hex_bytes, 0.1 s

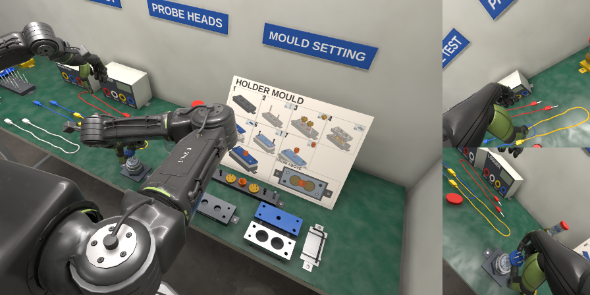R -278 650 566, 0 100 -2, 26 2 96, 17, tips 16 25 106, 18 69 107, 6 45 64, -10 42 57, -22 41 52. L -402 519 757, 1 100 -1, -31 -1 -95, 53, tips 15 -13 124, 21 -81 126, 4 -81 125, -12 -82 122, -28 -84 109. Camera 738, 1 73 68, 100 -2 0

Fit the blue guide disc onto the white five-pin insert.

7F48057F0800800800DBF8017F480D7F981980E800800800800800800800800800800800800800800800711800800800800800800800800800800800800800800800
